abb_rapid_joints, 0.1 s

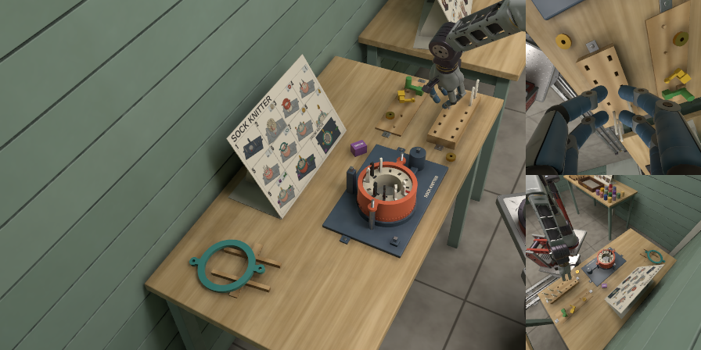R joints 58 9 123 -21 44 14, 492 -404 160, -16 -21 -96, 55 -83 9, 12, tips 19 -14 147, 18 14 147, -18 14 146, -18 -14 146. Torso joints 312. Camera 1029 940 1335, 2 -69 -72, -99 8 -10
MoveAbsJ [57.8,9.4,122.8,-20.8,44.1,13.9], vmax, fine, tool0;
g_MoveTo 12.4;
Set_thumb [18.7,-14.2,146.6];
Set_index [18.4,14.2,146.7];
Set_middle [-18.4,14.5,146.5];
Set_ring [-18.4,-14.4,146.2];
Set_torso [312.1];

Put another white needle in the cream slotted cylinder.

MoveAbsJ [63.7,13.7,119.2,-26.0,41.1,-2.8], vmax, fine, tool0;
g_MoveTo 12.1;
Set_middle [-18.4,13.8,146.5];
Set_ring [-18.4,-13.9,146.3];
